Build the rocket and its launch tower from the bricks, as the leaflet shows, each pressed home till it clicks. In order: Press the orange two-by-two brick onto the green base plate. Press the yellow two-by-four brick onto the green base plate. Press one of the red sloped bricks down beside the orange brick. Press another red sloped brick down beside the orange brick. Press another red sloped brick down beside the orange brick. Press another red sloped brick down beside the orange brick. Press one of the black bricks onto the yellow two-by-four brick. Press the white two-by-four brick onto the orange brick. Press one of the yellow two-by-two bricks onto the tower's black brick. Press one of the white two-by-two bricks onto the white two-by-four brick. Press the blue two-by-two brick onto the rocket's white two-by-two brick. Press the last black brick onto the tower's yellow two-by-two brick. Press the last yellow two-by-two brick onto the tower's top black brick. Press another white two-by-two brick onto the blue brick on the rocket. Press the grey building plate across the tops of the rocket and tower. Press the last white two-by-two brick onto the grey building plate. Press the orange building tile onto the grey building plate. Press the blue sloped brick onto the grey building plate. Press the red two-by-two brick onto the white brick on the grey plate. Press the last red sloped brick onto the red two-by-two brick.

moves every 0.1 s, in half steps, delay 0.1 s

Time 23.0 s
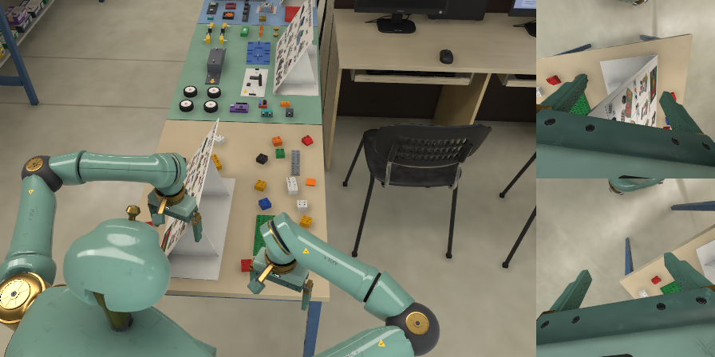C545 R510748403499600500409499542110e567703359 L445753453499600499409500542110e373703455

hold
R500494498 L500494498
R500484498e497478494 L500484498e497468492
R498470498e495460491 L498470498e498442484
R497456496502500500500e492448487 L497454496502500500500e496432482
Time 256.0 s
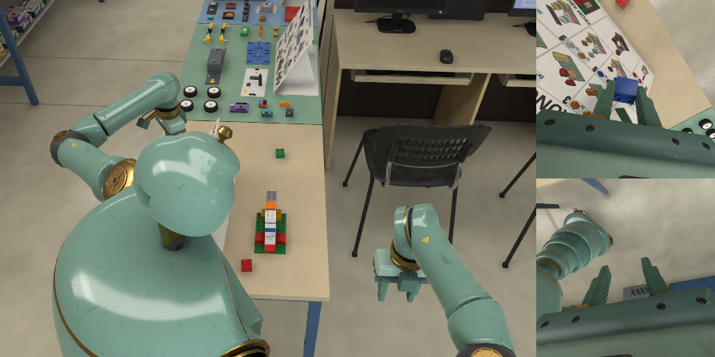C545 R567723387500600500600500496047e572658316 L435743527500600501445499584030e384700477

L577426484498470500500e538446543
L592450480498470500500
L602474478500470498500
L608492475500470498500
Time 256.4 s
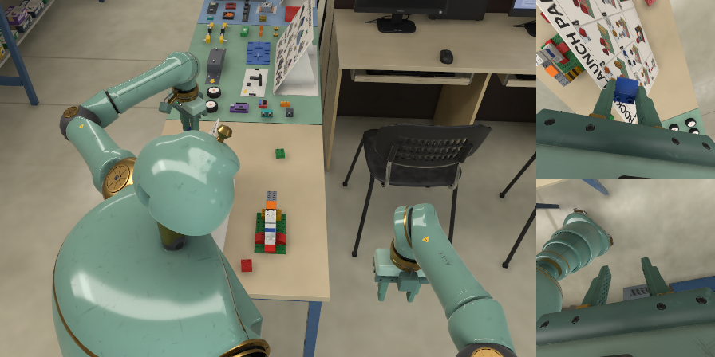C545 R568722387500600500600500496047e572657316 L451728524499600500429499570030e392689486

L608502477500472498500
L602520478500472498500
L596540479500470498500
L586560482502472498500
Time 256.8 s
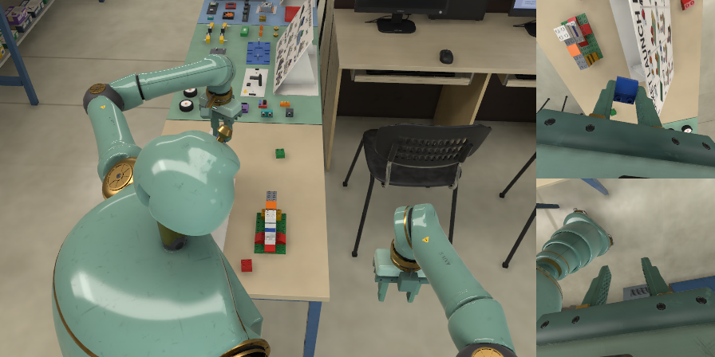C545 R568723387500600500600500496047e572657316 L474729519499600500415499553030e406679495

L577574486501472496500
L571582486501474496500
L569584487502474498500
L567586487502474498500
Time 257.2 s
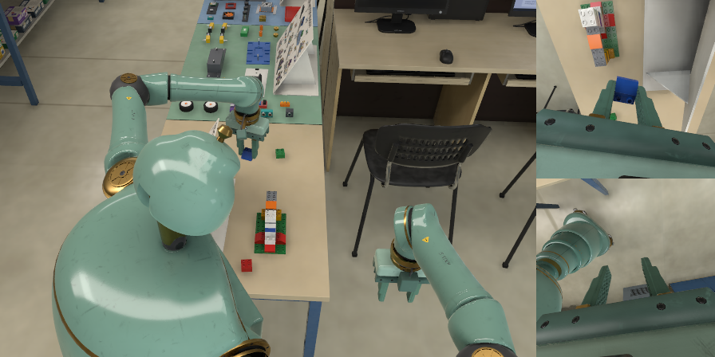C545 R568723387500600500600500496047e572657316 L491744515499600500406499534030e422676499

L565586487501474496500
L557582488501476496500e573518502
L547580490502478498500
L528570496502484498500
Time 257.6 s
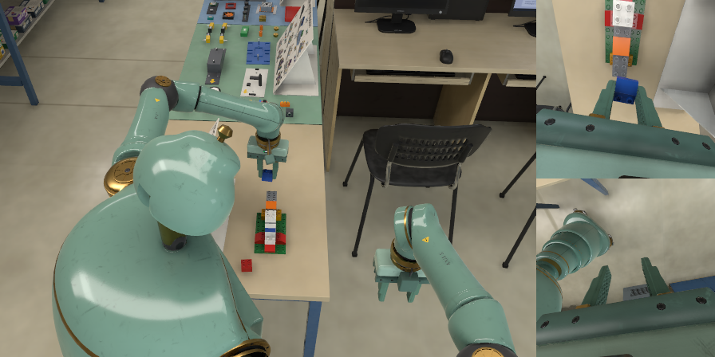C545 R568723387500600500600500496047e572657316 L504762512499600500401499516030e439679501

L510558501500490498500
L500532502
hold
hold
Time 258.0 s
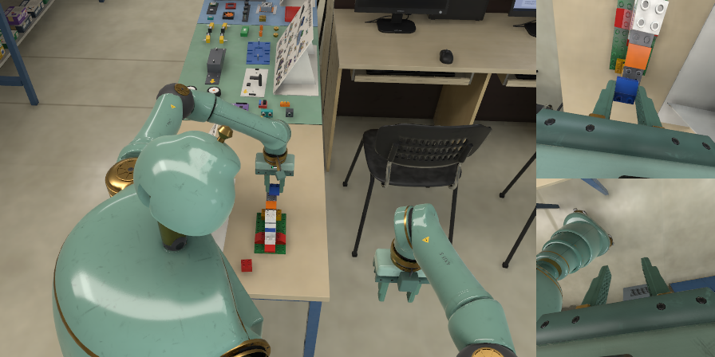C545 R568723387500600500600500496047e572657316 L508774512500600499400500507030e446684500

hold
L492504501502496502500
L484510504500492502500
L486510502500494502500
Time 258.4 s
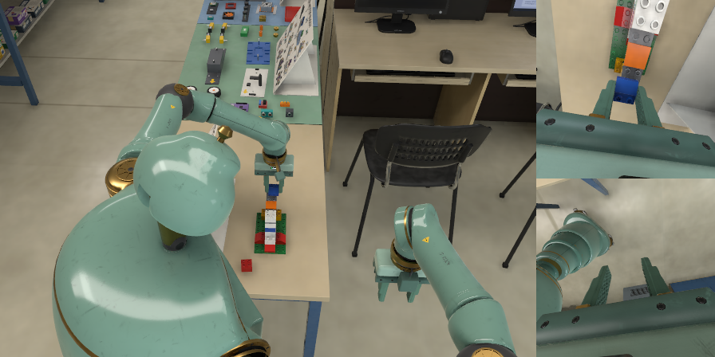C545 R568723387500600500600500496047e572657316 L507775512499600500400499506030e446684500

L494508501
L500506500
L500504500
hold
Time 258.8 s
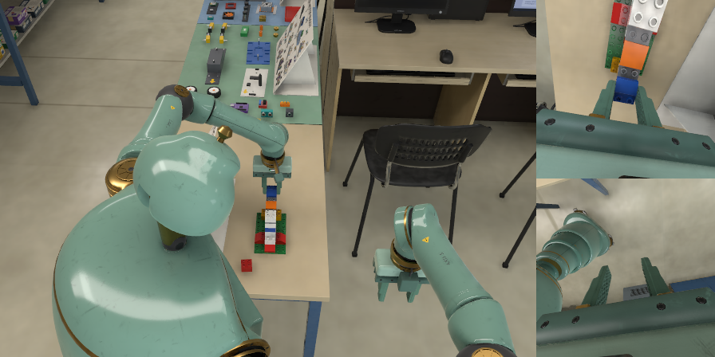C545 R568723387500600500600500496047e572657316 L506777512498600500400498504030e446685500

L500504498
L500512500
L500518500
L498518500
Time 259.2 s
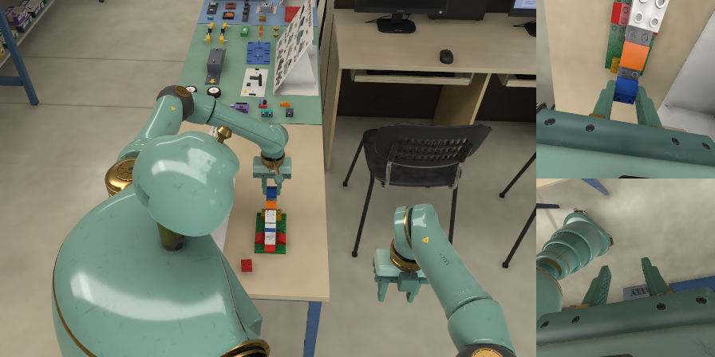C545 R567722387500600500600500496047e572657316 L506778512498600501400498504030e446685500

L498512500
L498506500
L498500500
hold
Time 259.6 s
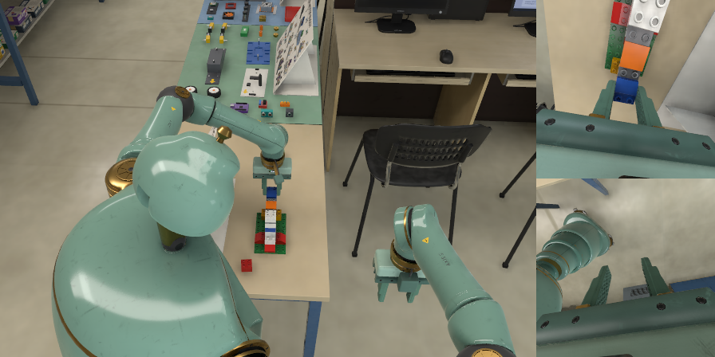C545 R567723387500600500600500496047e572657316 L506778512499600500400499504030e446686500

hold
L500498498
hold
L500498500500500500516
hold
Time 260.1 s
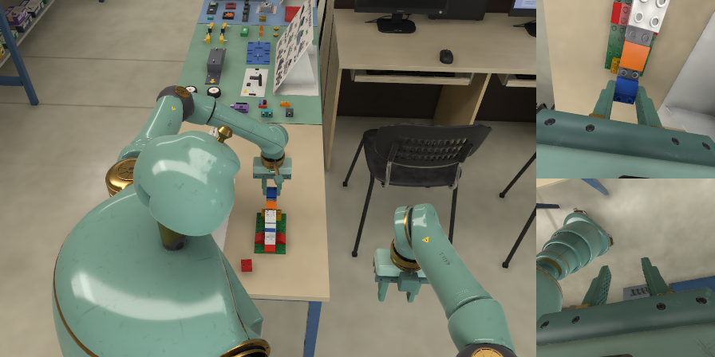C545 R568723387500600500600500496047e572657316 L506778512499600500400499504033e446686500

hold
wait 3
L500494498
L498470498
L497444494
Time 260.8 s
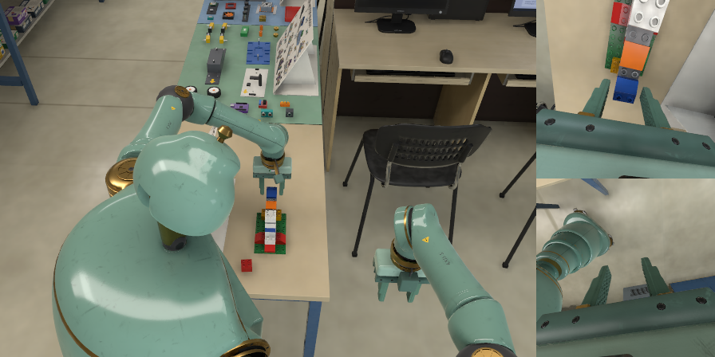C545 R568723387500600500600500496047e572657316 L506777512498600500400498504046e446685500

L488434473500498500500
L479440446500496500500
L467466422500496500500e462478501
L461492404498496500500
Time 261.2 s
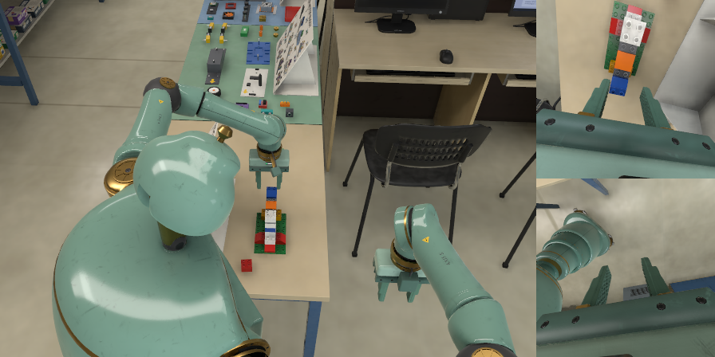C545 R568723387500600500600500496047e572657316 L503764505499600501400499502046e439680501

L458510395498496500500
L460520396498496500500e476520499
L461538402498496500500e492528499
L464556412498496500500e508526501
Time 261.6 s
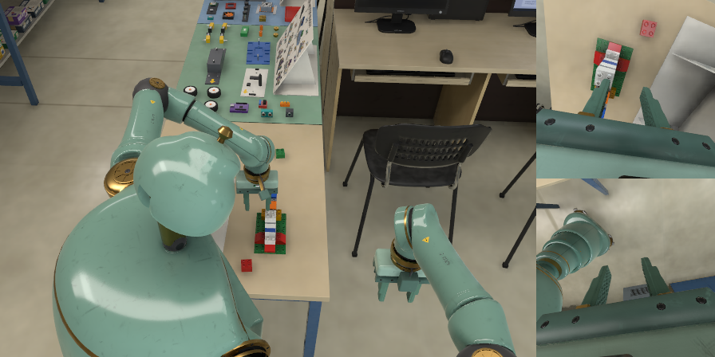C545 R568722387500600500600500496047e572658316 L495767483499600501400499499046e432680501

L470574423498496498500e522536499
L475584437500496498500e524552497
L481588450500496500500
L485586462498496500500
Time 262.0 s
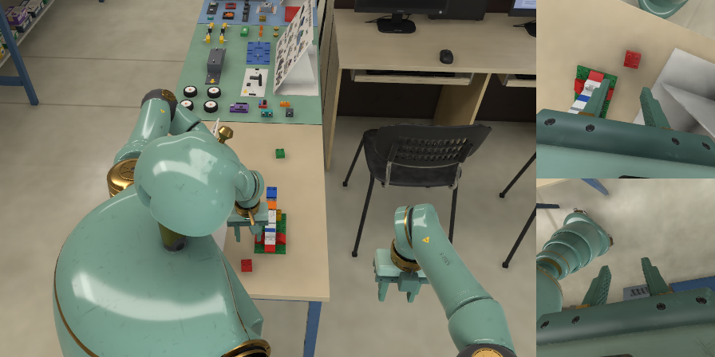C545 R568722387500600500600500496047e572658316 L489783468500600501400500496046e436688501

L491574479
L495558493500498498500
L498532500
hold
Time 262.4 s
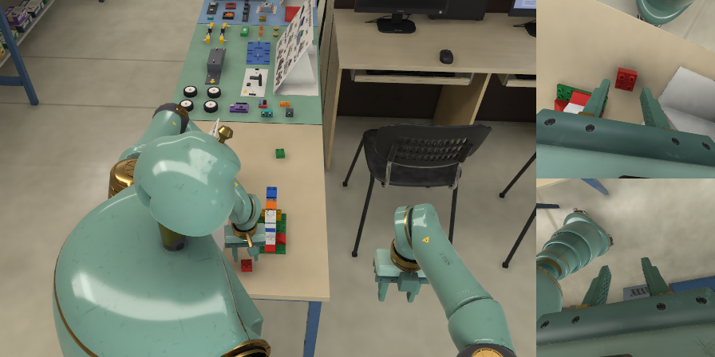C545 R568723387500600500600500496047e572658316 L487798465499600500400500494046e442698499

hold
hold
hold
L500510498500502500500
L500520498
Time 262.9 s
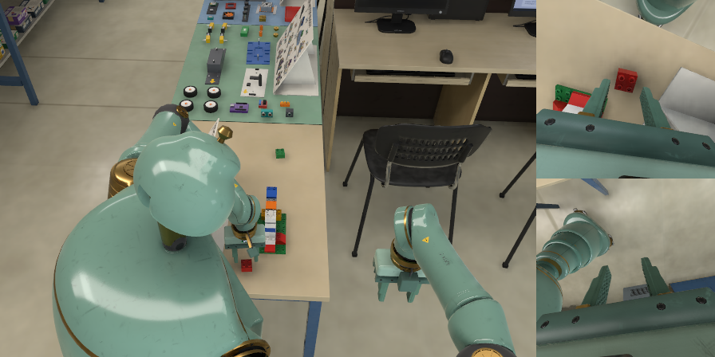C545 R568723387500600500600500496047e572658316 L487798465500600500400500494046e442698499

L500524498e503522494
L500522498e499522494
L500520498e501516496
L502514500500500500500e502510498
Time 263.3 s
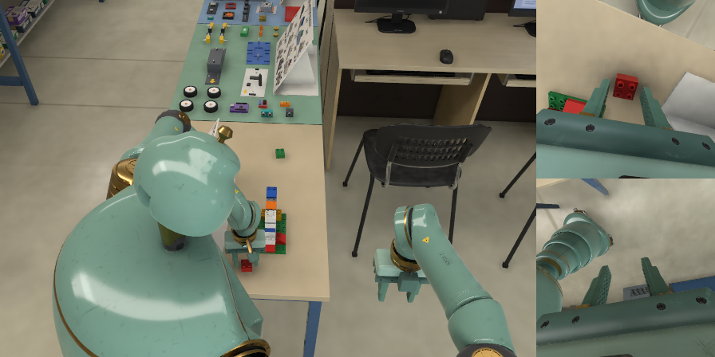C545 R568723387500600500600500496047e572658316 L487803464500600500400500495046e443702498

L500506500
L498502500500500500473
hold
hold
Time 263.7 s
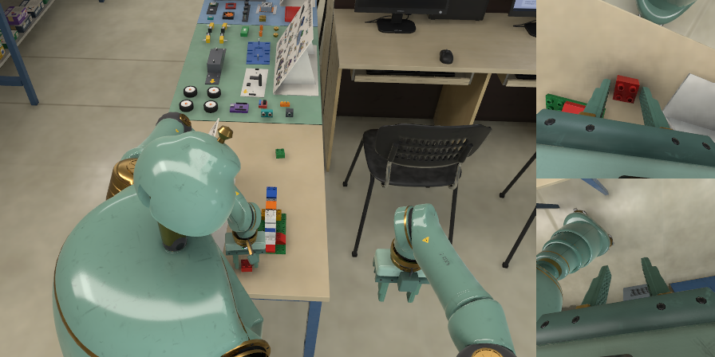C545 R568723387500600500600500496047e572658316 L487805464500600500400500495031e443703498

hold
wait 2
L500496500500502500500
L500476500500512500500
L502454502500524500500
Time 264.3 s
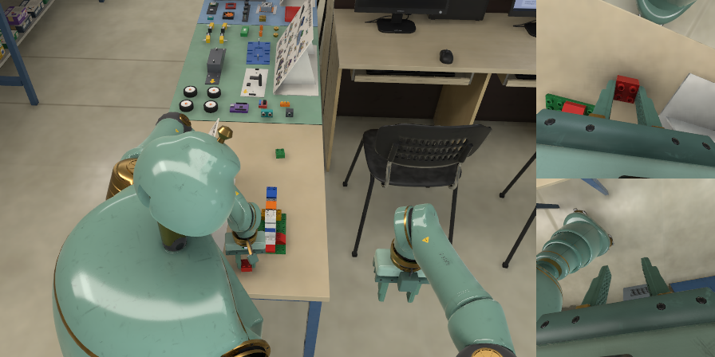C545 R568723387500600500600500496047e572658316 L487805464500600500400500495030e443703498

L507436509500540500500
L513426518500554502500
L518420526500562502500
L520414528500566502500
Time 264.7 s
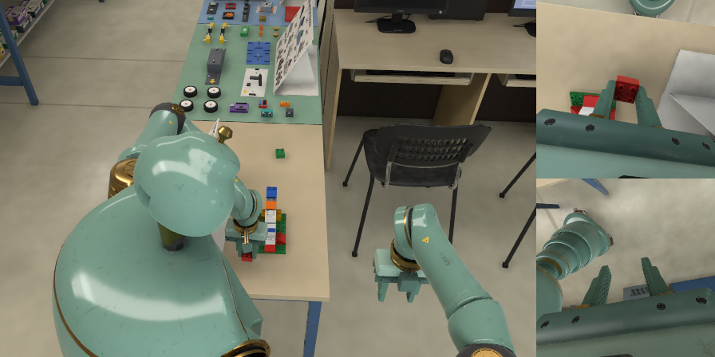C545 R568723387500600500600500496047e572658316 L489792467500600500403500523030e439696500

L522416529500568502500
L523422533500570500500
L527432537500570500500
L530446540502568502500
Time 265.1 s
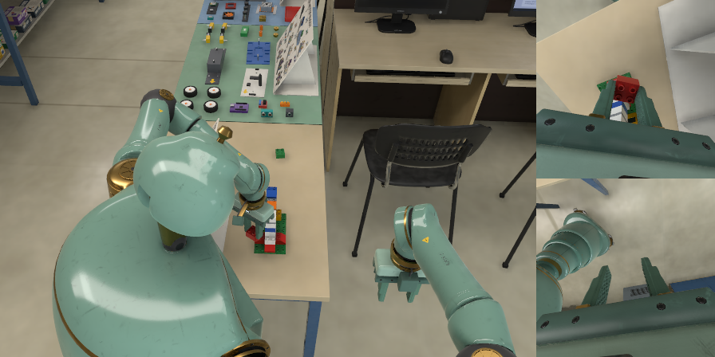C545 R568723387500600500600500496047e572658316 L493775473500600500425500567030e435687501

L532460544502568502500e512480500
L532472544500568500500e514486500
L532484544500564500500
L530496544502560500500
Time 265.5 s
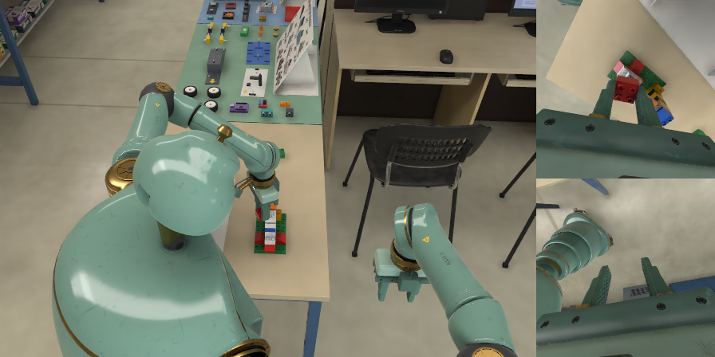C545 R568722387500600500600500496047e572657316 L500766482500600500467500594030e436683501

L520516530502548500500
L510532513502534500500
L502524502502516498500
L500510500500506498500
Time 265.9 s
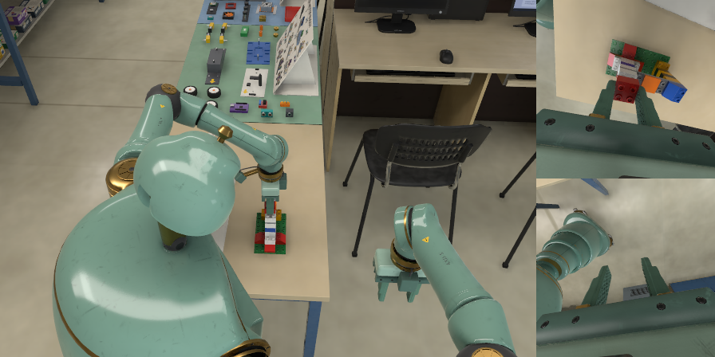C545 R568723387500600500600500496047e572657316 L504769488500600500501500600030e439685501

hold
hold
L500504500500500502500
L500510500
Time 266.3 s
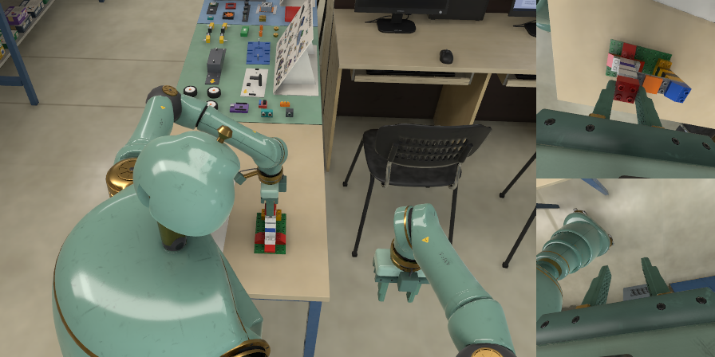C545 R568723387500600500600500496047e572657316 L505770489500600500504500600030e439686501

L500510500
L500506500
L500504500
L500504500
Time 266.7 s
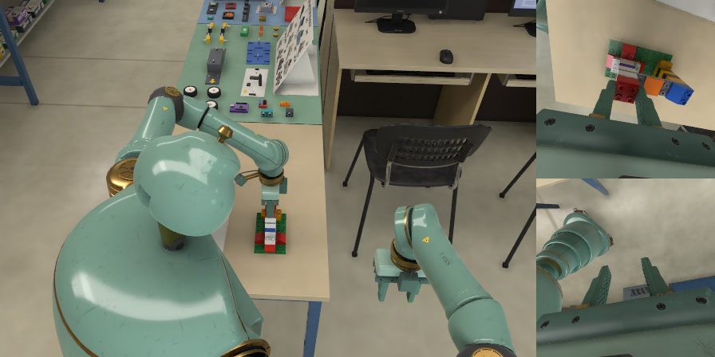C545 R568723387500600500600500496047e572657316 L505772489499600500504500600030e441687501

L500512500
L500520500
L498518500
hold
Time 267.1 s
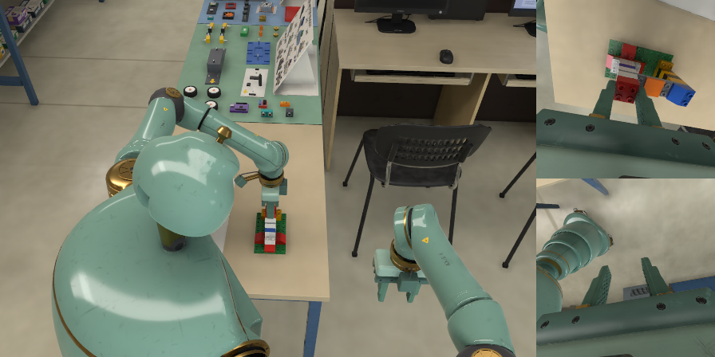C545 R567722387500600500600500496047e572657316 L505773489500600500504500600030e441687501

L498508500
L498502500
L498500500
hold
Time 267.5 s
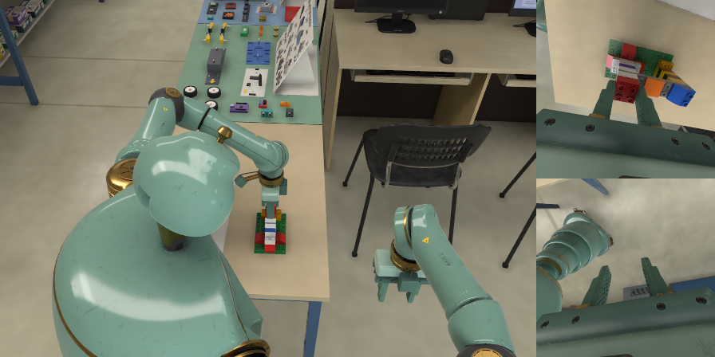C545 R568723387500600500600500496047e572658316 L505773489500600500504500600030e441687501

hold
L500500500500500500516
hold
hold
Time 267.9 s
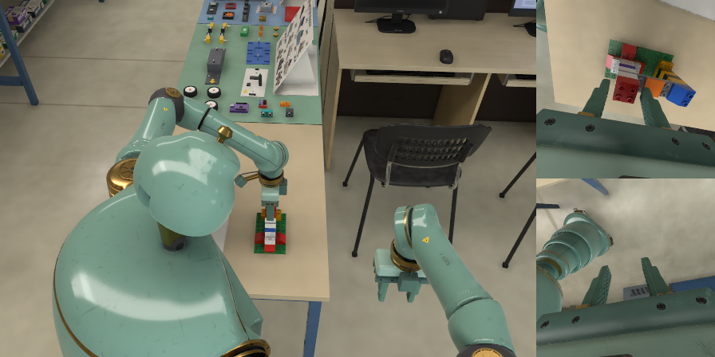C545 R568723387500600500600500496047e572657316 L505773489500600500504500600046e441687501

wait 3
L500484500500498500500
L498456498500496500500
L486432500500488500500
L464418503500476500500
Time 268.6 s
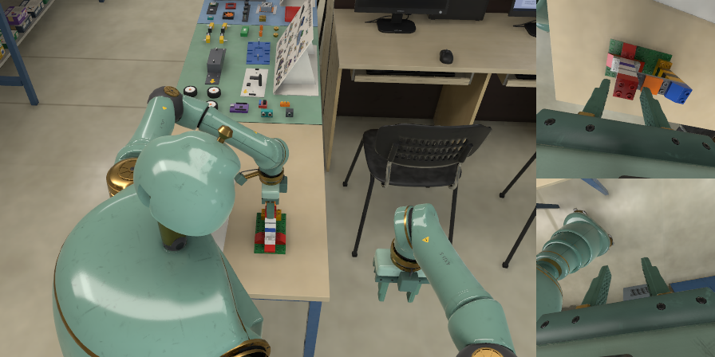C545 R568723387500600500600500496047e572657316 L505769489500600500503500600046e440686501

L443416508500468500500
L429416510498464500500
L423420510498464502500
L422424508498464502500
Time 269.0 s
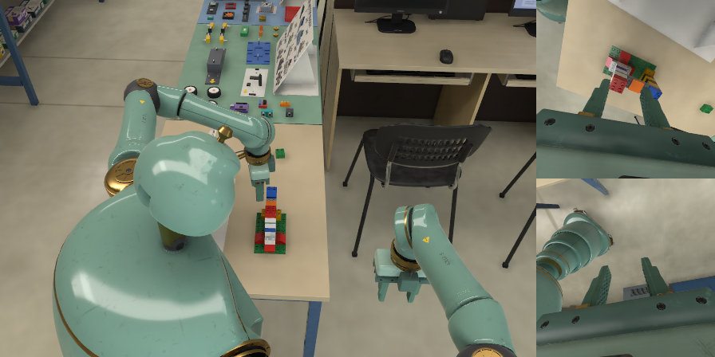C545 R568723387500600500600500496047e572657316 L494752490501600500482500598046e424680500

L420428509500464502500
L413432510500464502500
L405446511498464502500
L397464512498462502500e406536446
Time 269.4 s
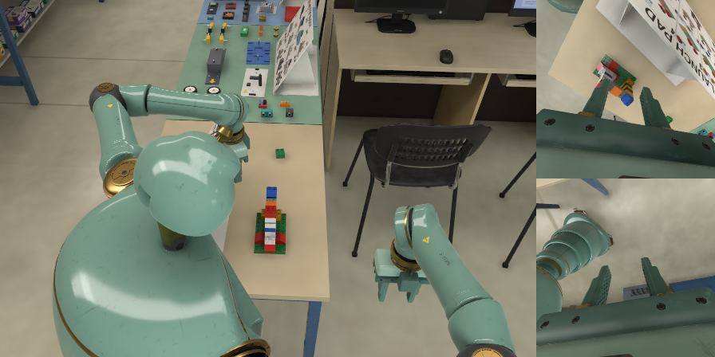C545 R568723387500600500600500496047e572658316 L478736492501600500458500591046e405681494

L393480512500462502500
L393492512500462502500
L393506514498462502500
L397518514498462502500e431530422
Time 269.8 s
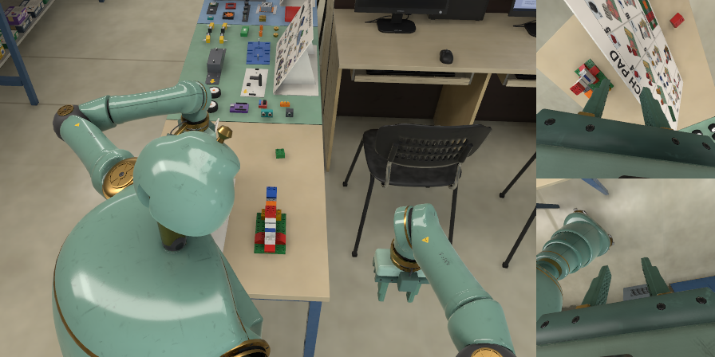C545 R567723387500600500600500496047e572658316 L456731495501600500435501576046e385688481

L407532511500462502500e445538425
L418550509500462502500
L429570510500462502500
L439584508500464502500e478550438
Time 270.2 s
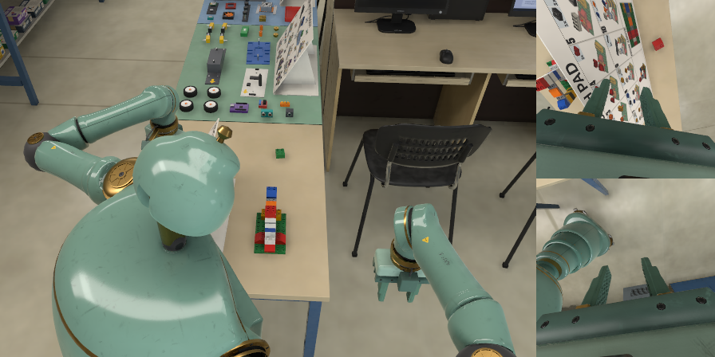C545 R567722387500600500600500496047e572657316 L436738497501600500416501555046e373696464

L446592507500466502500e488560443
L452596504500466500500e491548447
L454596504502468500500e488518457
L454598504502468502500e488500471
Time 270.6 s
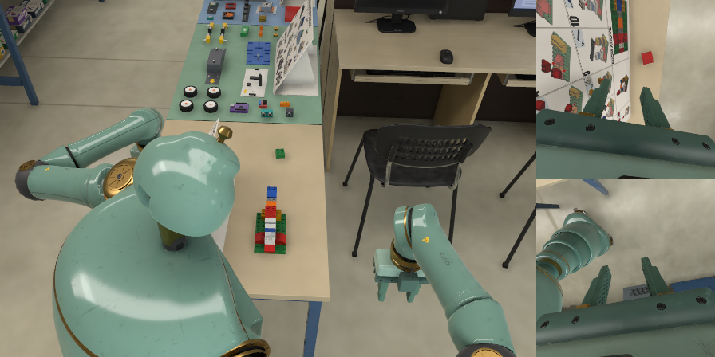C545 R567722387500600500600500496047e572658316 L425757498500600499405501531046e369707452

L454596506502468502500e490490483
L454596506502468500500e493484495
L456596506502468500500e497482508
L460590505502470500500e501478522
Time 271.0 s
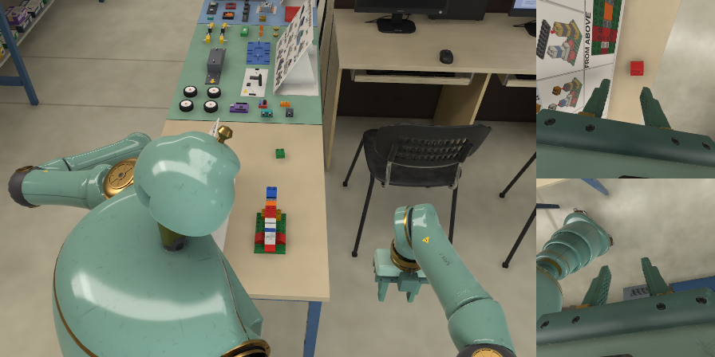C545 R568722387500600500600500496047e572657316 L415778499500600499400500508046e367705449

L471578506502474500500e505488524
L482562504502480500500e510510515
L492542501502486500500
L498518500
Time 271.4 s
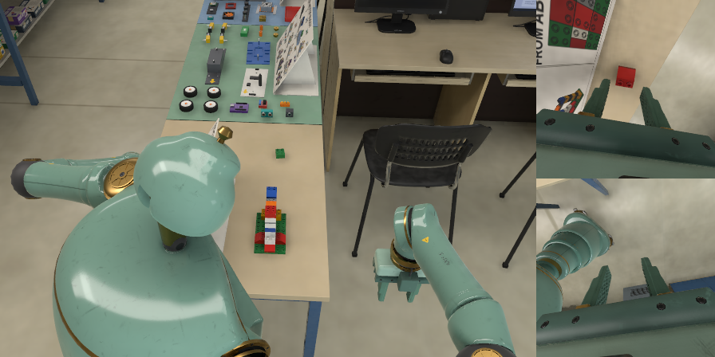C545 R567722387500600500600500496047e572658316 L409795500499600500401499489046e369704453

hold
hold
hold
L502510498498502498500
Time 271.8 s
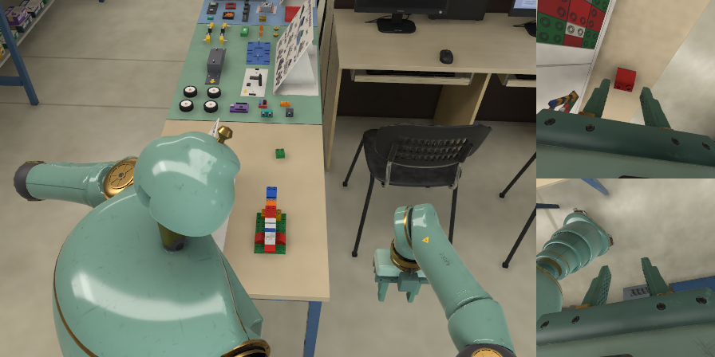C545 R568723387500600500600500496047e572658316 L409798500499600500401499486046e369705453

L503520496
L502524498e507524495
L500524500e508534487
L500520500e508536483
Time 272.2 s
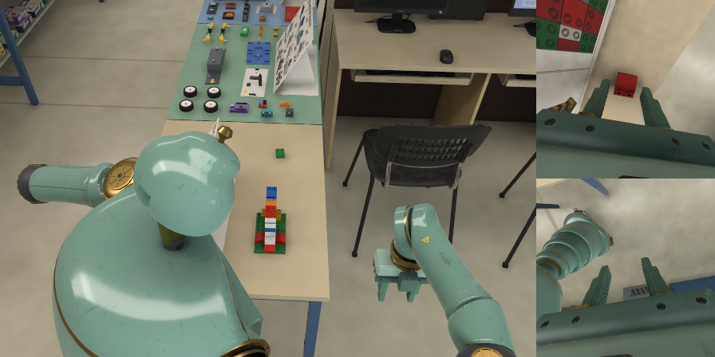C545 R568722387500600500600500496047e572658316 L409802500500600499401500487046e370708453

L500514498e506530483
L500508500e505518489
L500502500500500500473e501506496
hold
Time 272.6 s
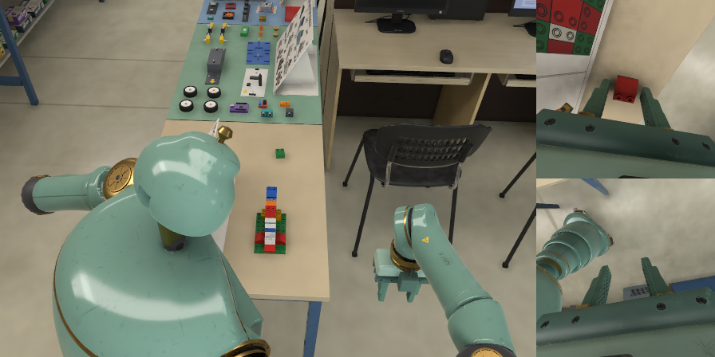C545 R568722387500600500600500496047e572658316 L409805500500600499401500487044e372714450

hold
hold
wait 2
L500496500500502500500
L502476500500514500500
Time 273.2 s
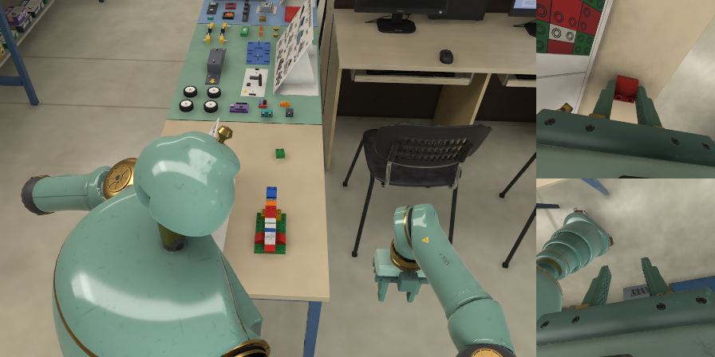C545 R567723387500600500600500496047e572658316 L409805500500600499401500487030e372714450

L504452499500526500500
L514428496500542500500e482454504
L524410497500554500500e485450508
L532400496500562500500e487446512
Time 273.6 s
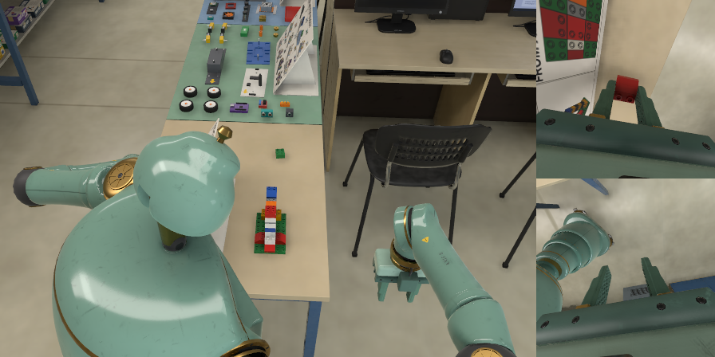C545 R567722387500600500600500496047e572658316 L411793500500600500401500510030e369708451

L540398495498566500500e492450517
L544400494498566502500e497452523
L548402494500564500500e501456524
L550400493500566500500e503462524
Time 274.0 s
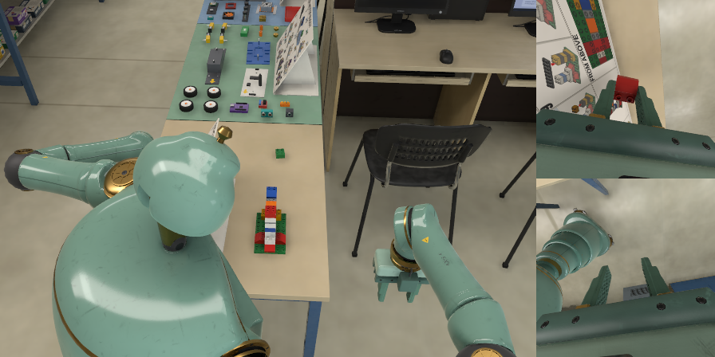C545 R567723387500600500600500496047e572658316 L419771499500600500416500555030e367697453

L550400493498564500500e508468529
L552400493498564500500e513468537
Re500498500 L554402493498564500500e517468538
Re500500498 L554404493500562500500e522470543
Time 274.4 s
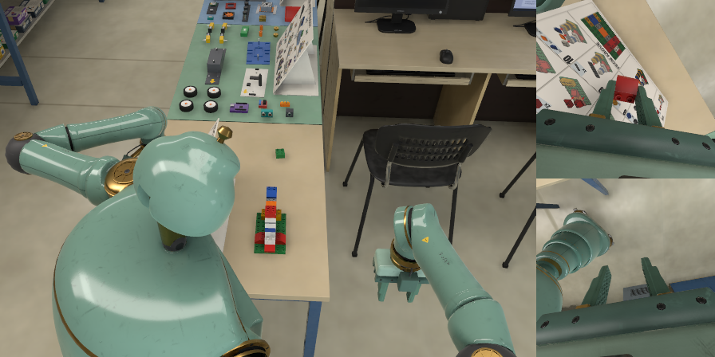C545 R567722387500600500600500496047e572657316 L430751498500600500450500587030e368689459

L557406492500562500500e531474548
L571420490500566500500e540480561
L585440489500568500500e558484573
L597462489500570500500e571486581
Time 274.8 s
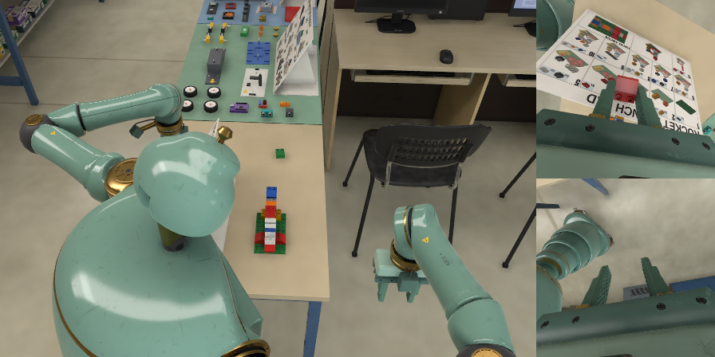C545 R567722387500600500600500496047e572657316 L443732496500600500496500600030e374684469

L603484486498568500500e584494582
L609496487500570500500e593492576
L609508485500570498500
L605522486500570498500
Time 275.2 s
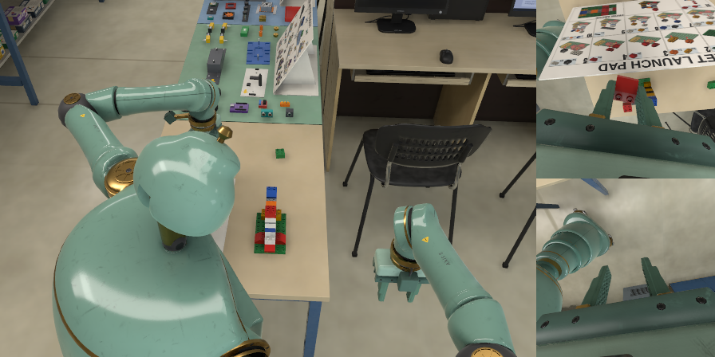C545 R567723387500600500600500496047e572657316 L465730493499600500545501589030e391682486

L599538487502568498500
L589558488502566498500
L583572489500564498500
L579576489500562498500e580514522
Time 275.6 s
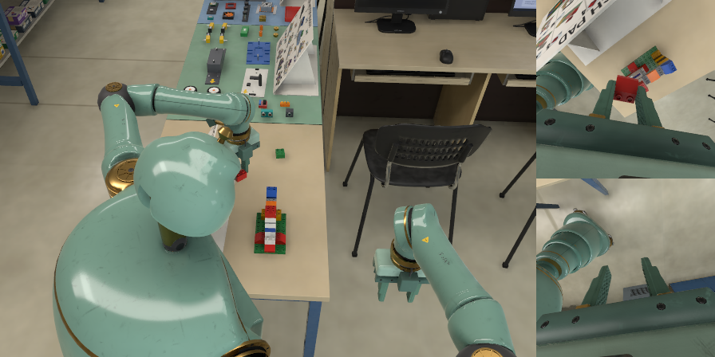C545 R568723387500600500600500496047e572658316 L485739491499600500582501557030e412681497

L575578490502562498500e579518516
L568576493502558498500e576520510
L558574494502554498500
L538566497501546496500
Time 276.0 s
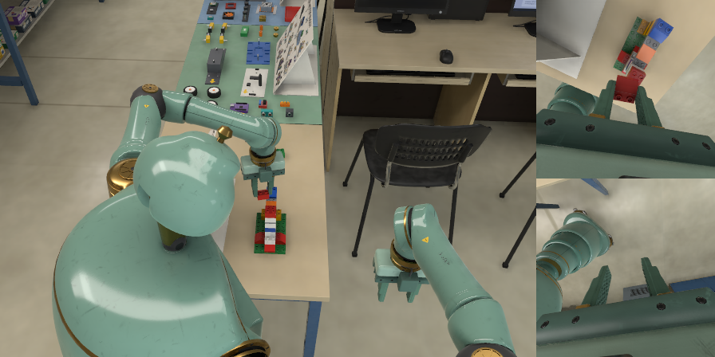C545 R568723387500600500600500496047e572657316 L501756489498600500599502516030e430685501

L518556498500534498500
L504532499500518498500
hold
hold
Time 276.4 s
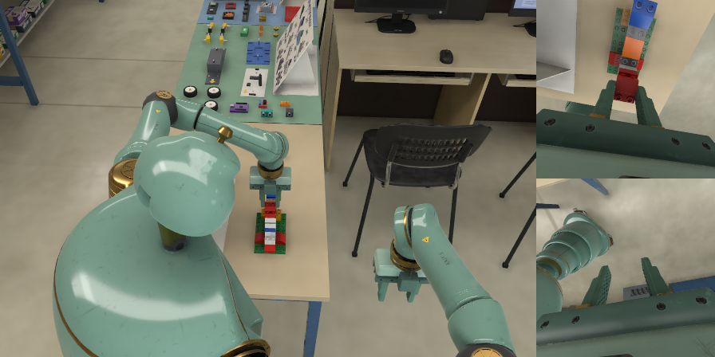C545 R568722387500600500600500496047e572657316 L505765488500600500600500495030e437690501

hold
L500506502
L502510502
L500510502
L500506500
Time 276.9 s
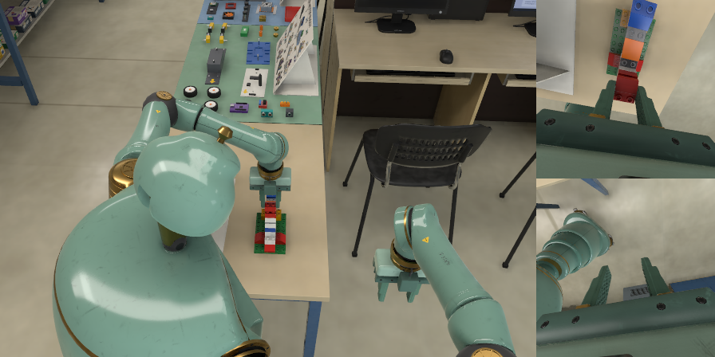C545 R568723387500600500600500496047e572657316 L505766489500600500600500495030e437690500

L500504498
L500504498
L498512500
L498520500
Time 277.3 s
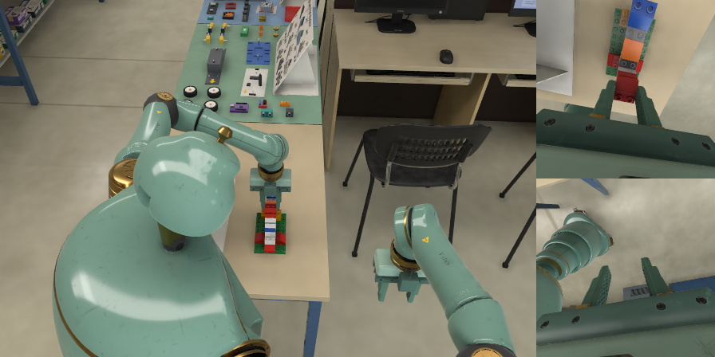C545 R567722387500600500600500496047e572657316 L505767489500600500600500496030e437691500

L498522500
L498520500
L498514500
L498508500
